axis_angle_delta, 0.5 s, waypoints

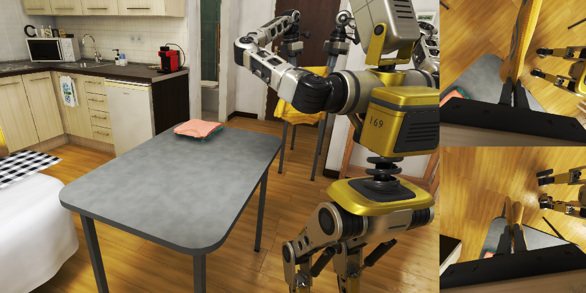R 458 -104 372, 0 9 -100, -100 0 0, 7. L 460 71 371, 0 -19 -98, -100 0 0, 6. Base. Camera -628 637 545, 89 -21 -41, -22 -98 2

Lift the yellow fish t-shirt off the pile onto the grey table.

right position: 0.0 0.0 0.0; rotation: 0.53 -0.46 0.72 0.2; gripper: 0.5
left position: -0.1 0.0 0.0; rotation: 0.77 0.02 0.64 0.1; gripper: 0.4
base: -2.2 -0.3 18.4
